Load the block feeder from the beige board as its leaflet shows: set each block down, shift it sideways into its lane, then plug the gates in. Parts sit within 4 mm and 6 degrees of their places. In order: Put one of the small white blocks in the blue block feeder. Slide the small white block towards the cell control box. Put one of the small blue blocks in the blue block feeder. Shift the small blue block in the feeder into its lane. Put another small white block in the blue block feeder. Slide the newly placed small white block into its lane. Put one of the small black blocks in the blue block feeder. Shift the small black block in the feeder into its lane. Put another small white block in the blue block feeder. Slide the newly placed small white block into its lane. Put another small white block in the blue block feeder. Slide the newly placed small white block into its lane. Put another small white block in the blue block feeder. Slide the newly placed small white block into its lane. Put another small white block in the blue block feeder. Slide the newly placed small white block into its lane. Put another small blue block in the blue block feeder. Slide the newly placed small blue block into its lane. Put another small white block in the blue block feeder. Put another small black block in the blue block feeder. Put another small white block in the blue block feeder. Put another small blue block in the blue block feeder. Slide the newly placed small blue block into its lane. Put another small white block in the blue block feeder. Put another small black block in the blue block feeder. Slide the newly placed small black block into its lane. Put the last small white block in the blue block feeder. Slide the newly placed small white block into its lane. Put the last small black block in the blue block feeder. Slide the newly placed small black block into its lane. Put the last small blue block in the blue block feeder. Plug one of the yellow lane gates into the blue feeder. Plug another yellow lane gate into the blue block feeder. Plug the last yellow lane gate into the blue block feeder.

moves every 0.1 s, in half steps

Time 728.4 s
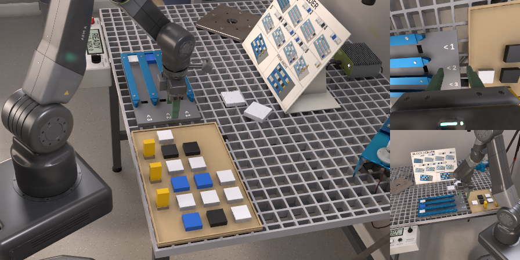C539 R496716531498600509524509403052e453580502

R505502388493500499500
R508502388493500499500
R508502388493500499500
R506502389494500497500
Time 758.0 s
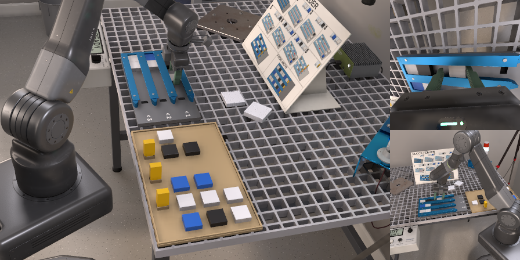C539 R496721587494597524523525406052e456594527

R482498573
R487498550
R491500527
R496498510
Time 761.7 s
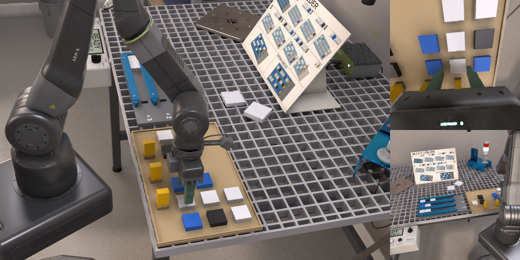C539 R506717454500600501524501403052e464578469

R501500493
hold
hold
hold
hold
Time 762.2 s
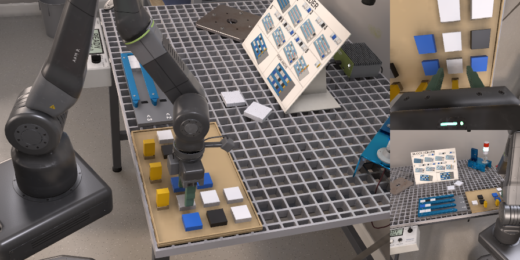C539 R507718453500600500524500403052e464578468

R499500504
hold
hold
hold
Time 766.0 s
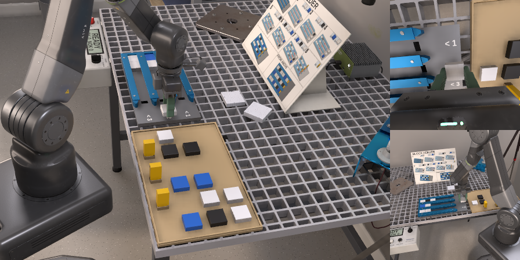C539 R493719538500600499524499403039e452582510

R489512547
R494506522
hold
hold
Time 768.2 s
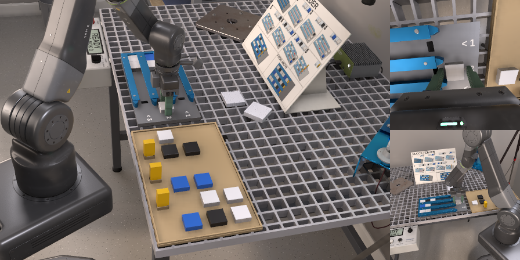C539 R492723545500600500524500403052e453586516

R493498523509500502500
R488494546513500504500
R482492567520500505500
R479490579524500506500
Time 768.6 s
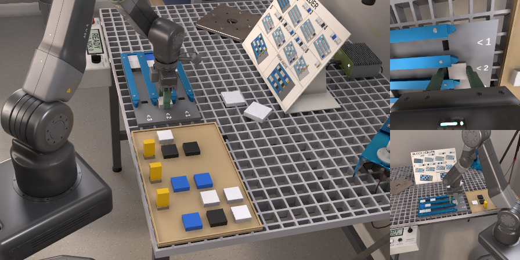C539 R490722552498600507523508403052e452586517

R478490580524500506500
R481492574520500505500
R482494570514500502500
R479496579507500501500
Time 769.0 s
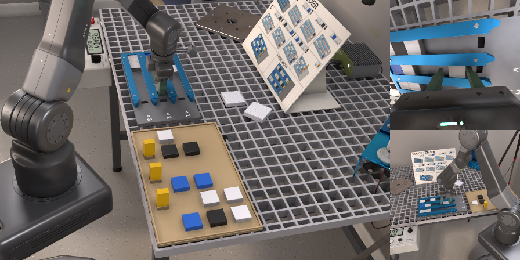C539 R486721569495597523523523405052e450587521

R477496587
R478498586501500501500
R481498574
R487498550
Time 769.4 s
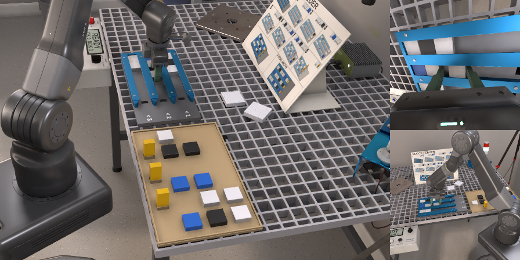C539 R481721590494597524523525406052e447592529

R491498527
hold
R500498500
hold
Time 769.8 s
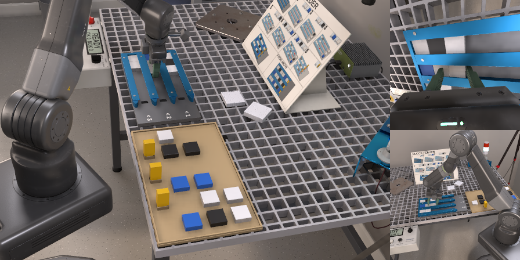C539 R480721594494597525523525406052e447593531

hold
R501488493499500499500
R503476481496500499500
R507470457493500499500
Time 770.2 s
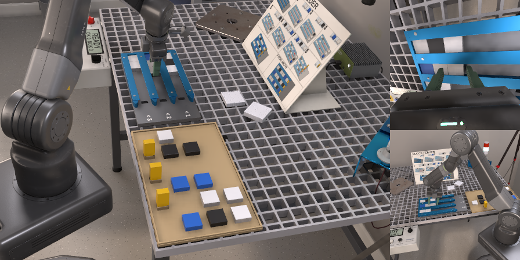C539 R480718591494597523523523405052e446592529

R513472433491500498500
R517482413491500498500
R518494400493500499500
R518502394496500499500
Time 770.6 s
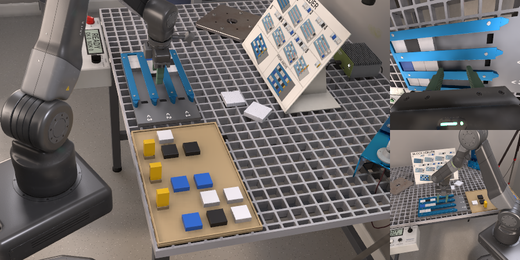C539 R484715572496598517523518404052e447586520

R518502394496500499500
R518500394494500497500
R518502394493500499500
R518502394493500499500
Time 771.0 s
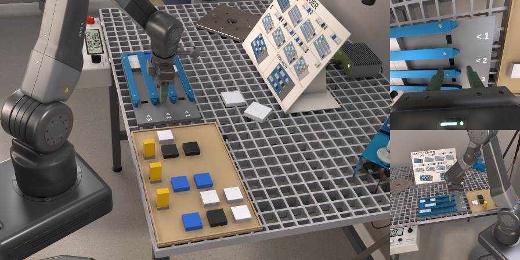C539 R488716549496599514523514404052e448581510

R519502396494500497500
R519502396494500497500
R519502396494500497500
R518502394493500499500
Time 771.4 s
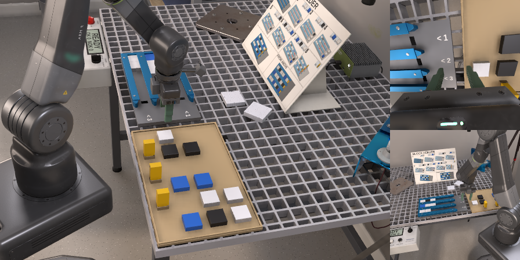C539 R492716527498599510523510403052e451578500

R518502394
R519502396494500497500
R519502396494500497500
R519500396493500499500
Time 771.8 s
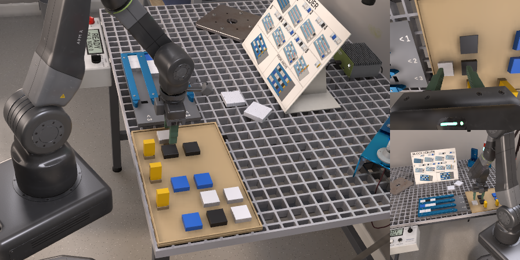C539 R496717507498600507523507403052e454577491

R519502396493500499500
R519502396494500497500
R519502396494500497500
R520502399493500499500
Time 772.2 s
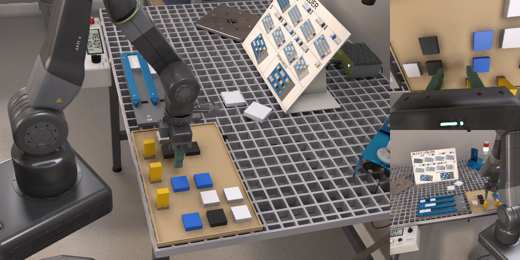C539 R500717484499600504523504403052e457576482

R518502406493500499500
R514502429
R509500454496500499500
R505500480
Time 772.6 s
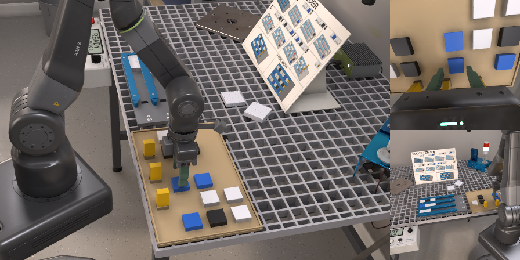C539 R503717468500600501523501403052e461577476

hold
hold
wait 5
R499500501
hold
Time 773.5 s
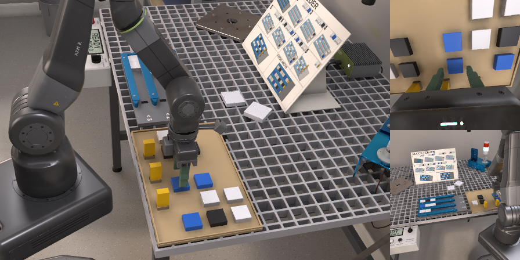C539 R503718468500600500523500403052e461577476

hold
hold
R499510499
R499524499
R500530500
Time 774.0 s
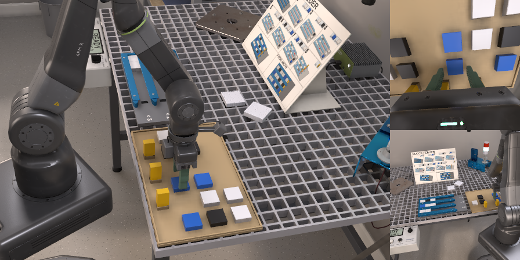C539 R503719468500600500523500403052e464578476

R499528501
R499518501
R500510500
hold
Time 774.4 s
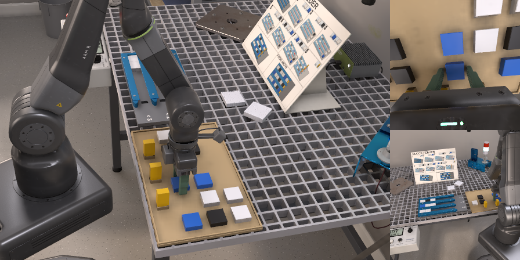C539 R503725468500600500523500403052e469581478

hold
R497498500500500500460
R497498500500500500460
R499500501500500500460
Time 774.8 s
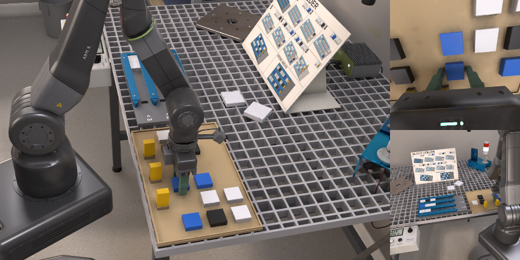C539 R503725468500600500523500403052e469581478

hold
hold
R499498499500500497460
R499496499
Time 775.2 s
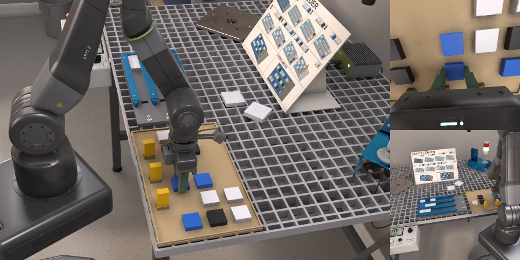C539 R503725468500600500523500403039e469581478

R497484500500500500500
R496472504
R493468523
R486472544
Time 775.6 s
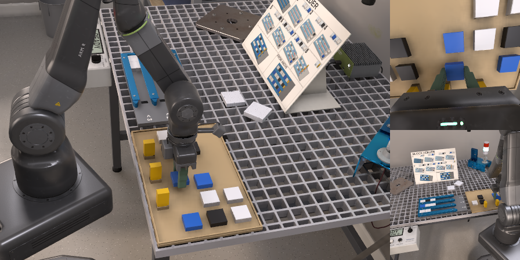C539 R503720470500600500523500403039e463578478

R479482570
R473492592
R469498602
R468500603
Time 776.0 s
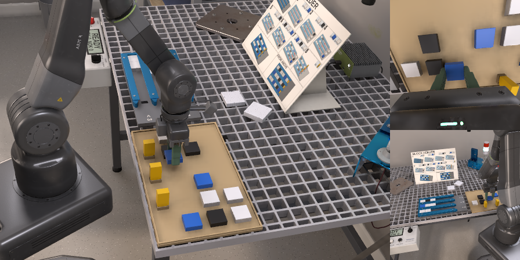C539 R498718485500600499523499403039e456576486

R465500601
R463500599
R461500599
R458500600
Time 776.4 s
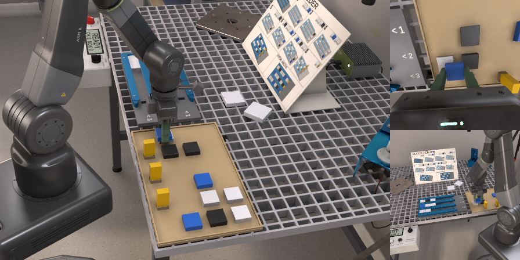C539 R491718507501600499523499403039e450577495

R456500598
R459500598
R462506595
R466512588
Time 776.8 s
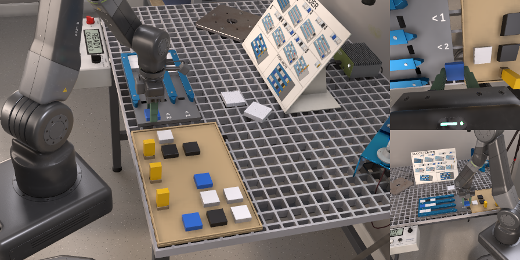C539 R481718531501600499523499403039e445579505

R476512568
R486510542
R495506520
hold
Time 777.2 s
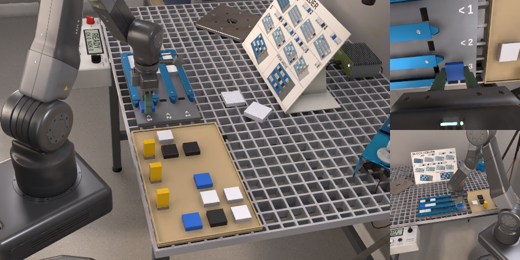C539 R478721541500600499523499403039e444581512

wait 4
R500498497
hold
R500500497
R500500497
hold
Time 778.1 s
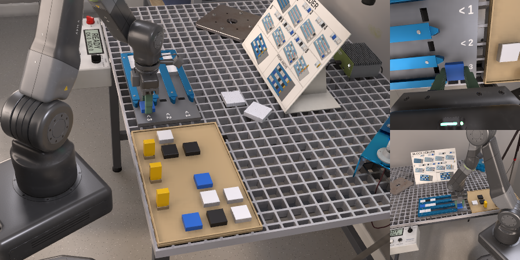C539 R478721541500600500523500403039e444581512

hold
R499506499
R499512499
R500512500
R500508500500500500513
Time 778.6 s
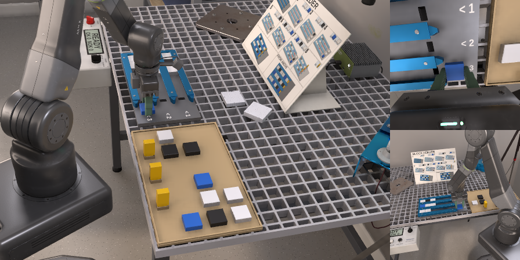C539 R478722541500600500523500403039e445582514

hold
hold
hold
hold
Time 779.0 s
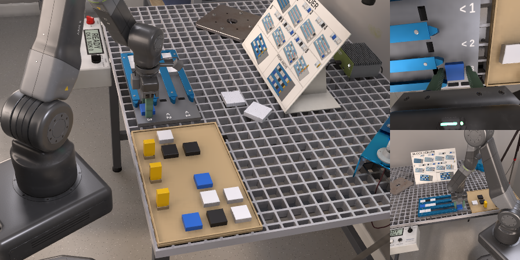C539 R478723541500600500523500403052e445582514

hold
hold
R498498509504500501500
R493496523509500502500
R487494547514500502500
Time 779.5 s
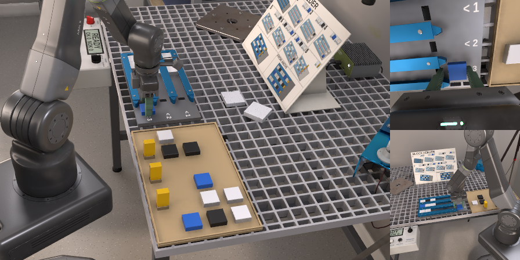C539 R477723544499600503523503403052e445582514

R482492567520500505500
R479490579524498506500
R481490580524500506500
R481492574520500505500
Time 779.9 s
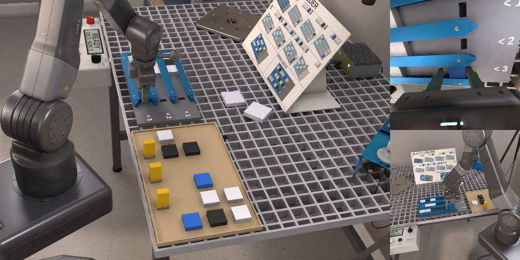C539 R474722558496599517524517404052e443583516

R482494570513500504500
R479496579509500502500
R477498587
R477498585
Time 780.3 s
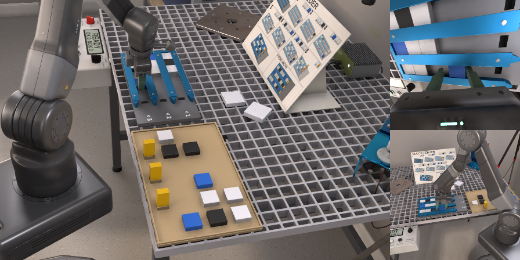C539 R469721578494597525523526406052e441586523

R479498573
R487498550
R493498529
R498498511
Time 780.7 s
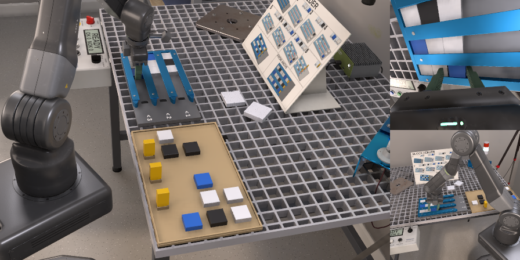C539 R466721590494597525523526406052e439589528

hold
hold
R502486491497500500500
R505474480493500499500
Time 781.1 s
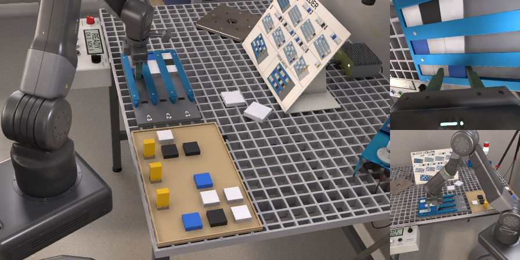C539 R466720590494597524523525406052e439589528

R514470456493500499500
R524474432493500499500
R534484412494500497500
R539494401494500497500
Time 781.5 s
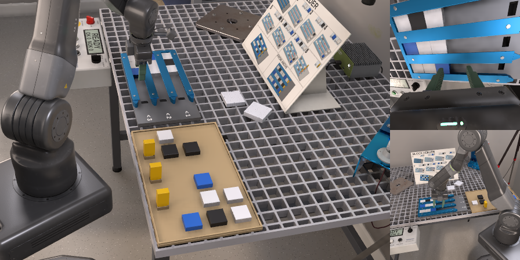C539 R471715577495598519523520405052e440584519

R542500398494500497500
R544502399494500497500
R542502398496500499500
R542500398496500499500
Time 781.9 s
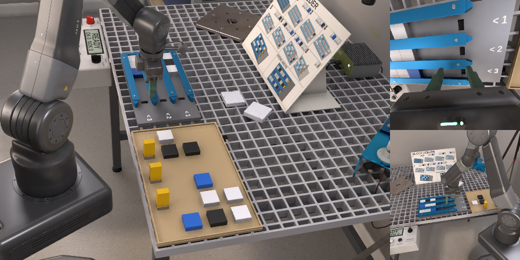C539 R480715555496599516523516404052e444580510

R542502398493500499500
R542502398
R542502398494500497500
R542502398494500497500
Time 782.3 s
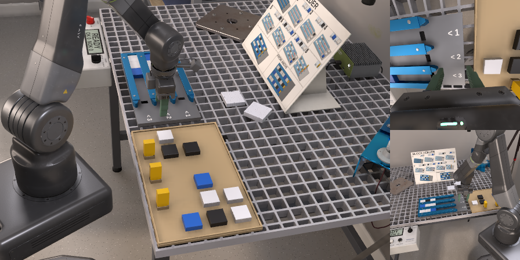C539 R488716535497599513523513404052e449578501

R542502400494500497500
R544502399493500499500
R542502398493500499500
R542502398
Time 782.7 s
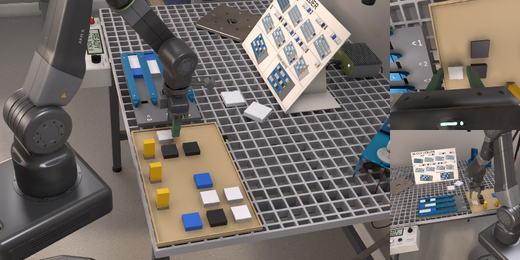C539 R497716514497600509524510403052e455578493

R542502398494500497500
R544502399494500497500
R544502399494500497500
R544502399493500499500
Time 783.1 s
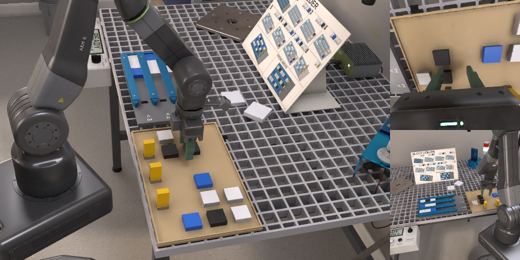C539 R506717492498600507524507403052e462578484

R544502399493500499500
R544502399494500497500
R542502400494500497500
R540502409494500497500
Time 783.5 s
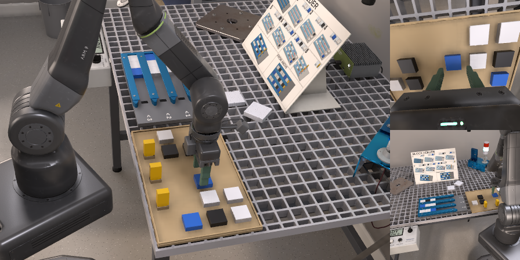C539 R517717467499600503524503403052e469580475

R530500432494500497500
R519500455496500499500
R509500478
hold
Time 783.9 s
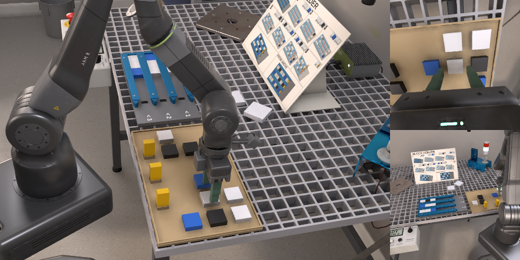C539 R521718456500600501524501403052e472582470

hold
hold
hold
hold
R497498503
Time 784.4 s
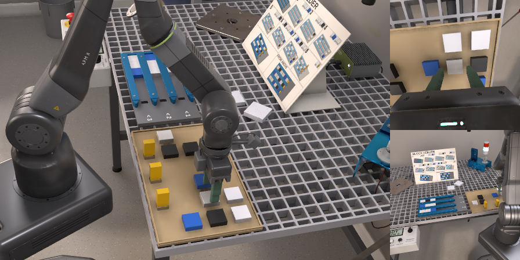C539 R522718456500600500524500403052e472582470

hold
hold
hold
R497512500
R499524499
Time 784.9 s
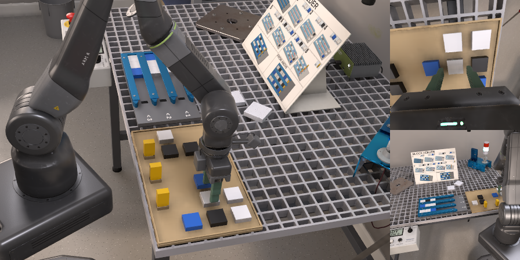C539 R521719457500600500524500403052e473582470

R499530499
R500528500
R499520501
R499510501
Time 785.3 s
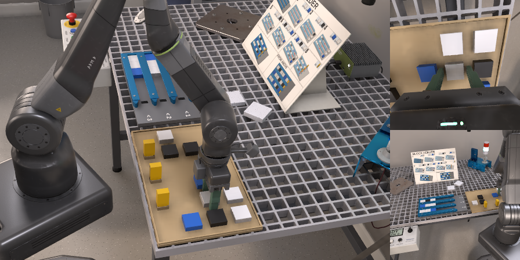C539 R522725456500600500524500403052e478585471

hold
hold
R497498500500500500460
R497498500500500500460
R497498500500500500460
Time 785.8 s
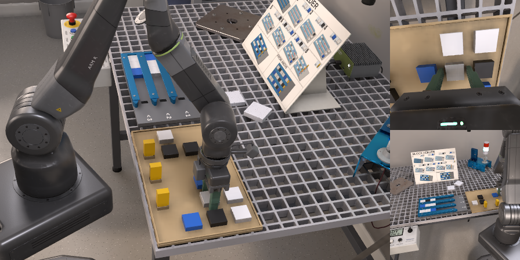C539 R521725456500600500524500403051e479585471

hold
R499500501499500499460
hold
R499496501500500500500
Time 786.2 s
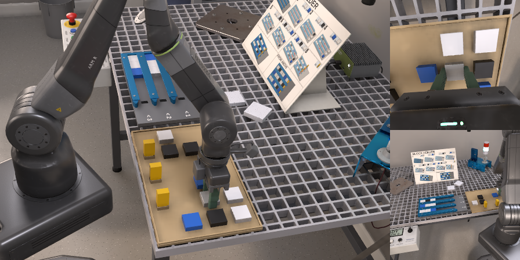C539 R521725456500600500524500403039e478585471

R497484500
R497470503
R494466524
R490472550
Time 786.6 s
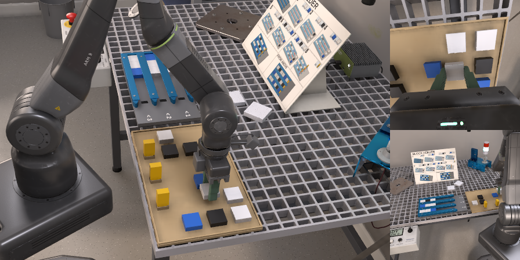C539 R521720458500600500524500403039e474583472

R484482580
R482492600
R481498607
R481500610
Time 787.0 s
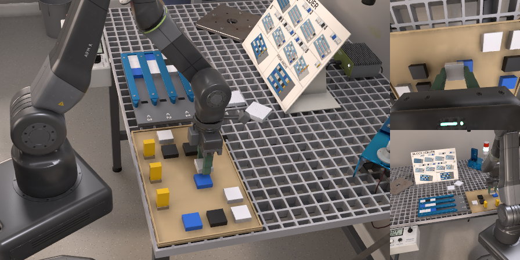C539 R517718481500600499524499403039e469581481

R479500609
R479500609
R481500607
R482498608
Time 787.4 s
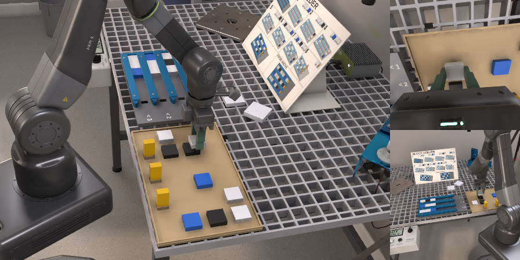C539 R513718504500600499524499403039e465581493

R481498610
R479500609
R481500607
R481500607
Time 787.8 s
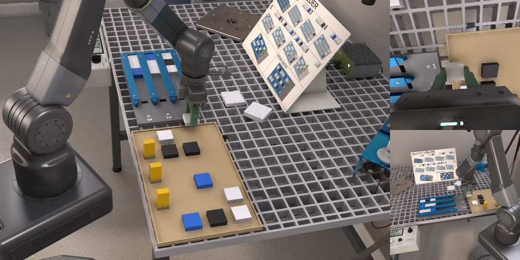C539 R510718525500600499524499403039e461583504

R481504604
R482510597
R485512573
R488512546
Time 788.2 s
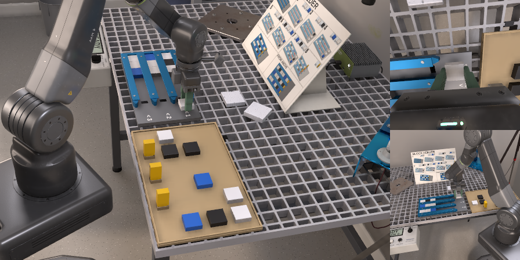C539 R506720547500600499524499403039e460588515

R494506519
R499500504
hold
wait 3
R500498497
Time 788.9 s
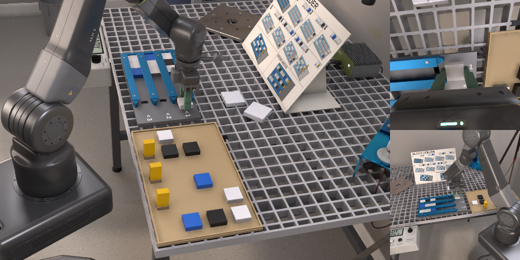C539 R506721548500600500524500403039e460588516

hold
R500498497
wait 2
R499506499
R496512499
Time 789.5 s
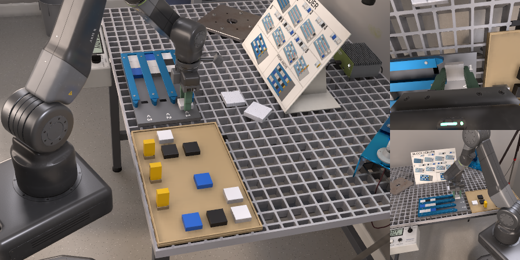C539 R506721548500600500524500403039e460589516

R497512500
R499506499500500500513
R499502499
hold
